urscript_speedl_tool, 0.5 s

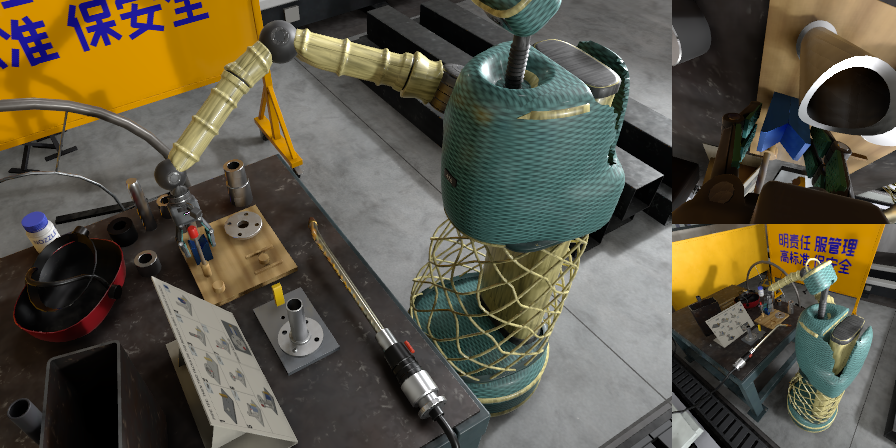R -480 1150 1088, 16 95 -28, 87 0 49, 67. Base. Camera 1226, -4 71 71, 100 6 0

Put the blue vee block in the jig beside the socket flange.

speedl(in_tool([-0.001, 0.001, -0.001, 0.00, 0.00, 0.00]), a=5)
rq_move(203)
set_base([0.000, 0.000, 0.000])
